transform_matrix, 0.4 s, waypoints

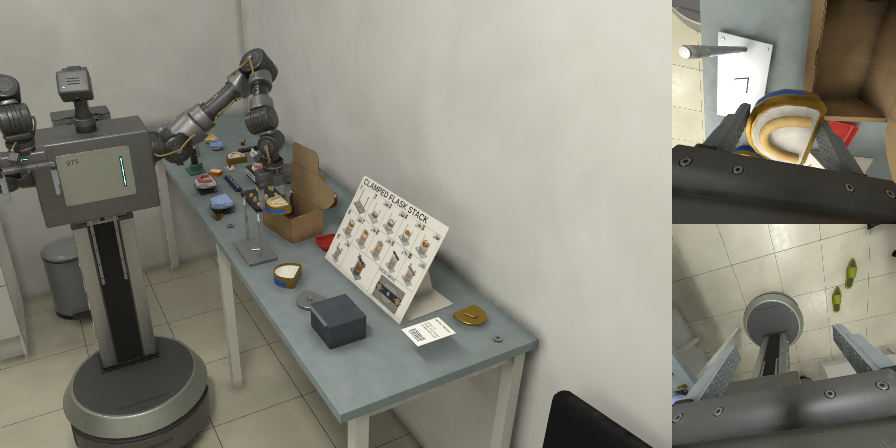R 341 -181 350, 0 0 -100, 0 -100 0, 110. L 314 514 160, 0 0 -100, 0 100 0, 77. Base. Camera 2053 -123 1039, -79 39 -46, 45 89 -1
right matrix: 1.000 -0.001 0.001 0.341 -0.001 -1.000 0.002 -0.181 0.001 -0.002 -1.000 0.350; gripper: 0.110
left matrix: -1.000 0.000 -0.001 0.314 0.000 1.000 -0.001 0.514 0.001 -0.001 -1.000 0.160; gripper: 0.077
base: 0.000 0.000 0.000

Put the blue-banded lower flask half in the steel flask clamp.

right matrix: 1.000 -0.001 0.001 0.342 -0.001 -1.000 0.002 -0.181 0.001 -0.002 -1.000 0.350
left matrix: -1.000 0.000 0.000 0.317 0.000 1.000 0.000 0.437 0.000 0.000 -1.000 0.111; gripper: 0.062
